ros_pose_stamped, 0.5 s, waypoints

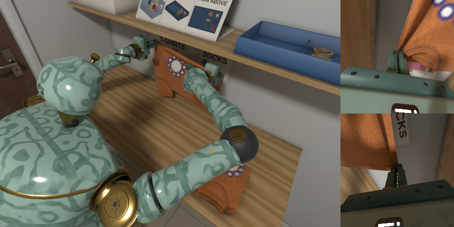R 741 -131 317, 96 -1 -29, 29 2 96, 4. L 735 267 349, 100 1 3, 3 1 -100, 4. Base. Camera 50 -423 732, 57 46 -67, 66 -75 4
right_pose: {position: {x: 0.7407, y: -0.1311, z: 0.3171}, orientation: {x: 0.566, y: 0.571, z: 0.413, w: 0.428}}
right_gripper: {position: 0.0041}
left_pose: {position: {x: 0.7346, y: 0.2674, z: 0.3494}, orientation: {x: -0.492, y: 0.494, z: -0.502, w: 0.512}}
left_gripper: {position: 0.0041}
base: {forward: 0.0000, left: 0.0000, turn_left: 0.000}

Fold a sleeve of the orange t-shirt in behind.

right_pose: {position: {x: 0.7275, y: -0.1309, z: 0.3175}, orientation: {x: 0.566, y: 0.570, z: 0.413, w: 0.429}}
right_gripper: {position: 0.0054}
left_pose: {position: {x: 0.7204, y: 0.2679, z: 0.3487}, orientation: {x: -0.496, y: 0.497, z: -0.499, w: 0.508}}
left_gripper: {position: 0.0061}
